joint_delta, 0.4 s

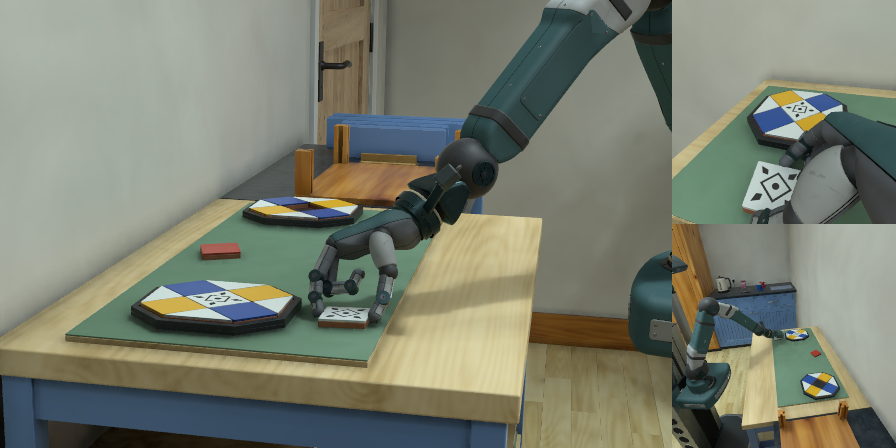R joints -50 21 117 -11 55, 423 482 25, -10 65 -76, 99 15 0, 33, tips 15 13 125, 16 79 126, 6 43 71. Torso joints 475. Camera -49 1632 408, 38 -90 -22, -92 -39 2

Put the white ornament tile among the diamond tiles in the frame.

R499502460584421485t502503500i500498500m500500500
